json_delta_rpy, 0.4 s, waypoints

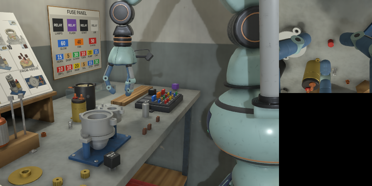R 349 106 120, 1 0 -100, -1 100 0, 48, tips 0 -32 147, 28 16 147, -27 16 146. Base. Camera -54 834 329, 41 -88 -26, -91 -42 0

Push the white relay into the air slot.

{"arm": {"position": {"x": 4.2, "y": 0.2, "z": -1.9}, "rotation": {"roll": 0.0, "pitch": 0.4, "yaw": 0.0}, "grip": 0.33, "thumb": {"thumb_x": 0.0, "thumb_y": 0.0, "thumb_z": 0.1}, "index": {"index_x": -0.4, "index_y": -0.7, "index_z": -0.7}, "middle": {"middle_x": 0.4, "middle_y": 0.1, "middle_z": 0.1}}, "base": {"forward": 47.1, "left": 7.0, "turn_left": 0.1}}
